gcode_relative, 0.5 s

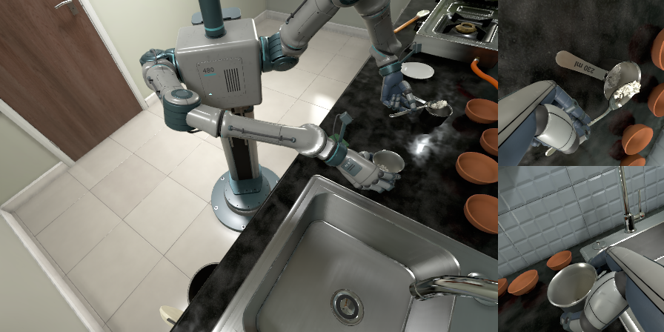R 497 413 996, -21 83 -51, 96 26 3, 56, tips 15 9 123, 21 80 123, 4 80 123, -13 78 120, -28 76 108. L 263 611 970, 97 21 -14, 18 -14 97, 0, tips 14 -41 121, 23 -54 121, 6 -54 122, -8 -28 65, -17 -31 57. Camera 821 68 1534, -58 -2 -81, 9 99 -9

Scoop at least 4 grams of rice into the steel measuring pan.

T1 G91 G1 X3.3 Y-0.8 Z-24.0 A0.0 B1.5 C-0.9 S40.8
T2 G91 G1 X4.4 Y11.0 Z-1.8 A-0.2 B0.0 C2.9 S0.0
